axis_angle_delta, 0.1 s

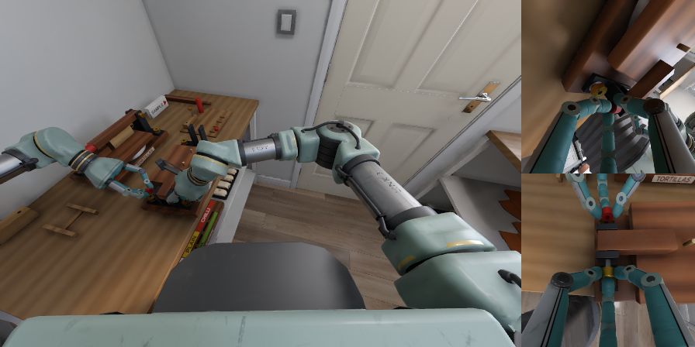R 401 245 86, 11 59 -80, 77 -56 -31, 9, tips 0 -17 146, 15 9 146, -2 2 139. L 421 368 84, -11 -68 -73, 87 -42 26, 9, tips 0 17 146, 3 -2 139, -15 -8 146. Base. Camera 103 3 551, 64 -1 -77, -1 -100 0

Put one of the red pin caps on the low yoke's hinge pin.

right position: 0.1 0.7 0.1; rotation: 0.91 -0.32 -0.26 0.1; gripper: 0.0; thumb: 0.0 1.1 -0.6; index: -1.1 -1.4 -0.9; middle: 0.0 0.0 0.0
left gripper: 0.0; thumb: 0.0 -1.2 -0.6; index: -0.1 0.1 -0.1; middle: 1.2 1.4 -0.9
base: 0.0 0.0 0.0
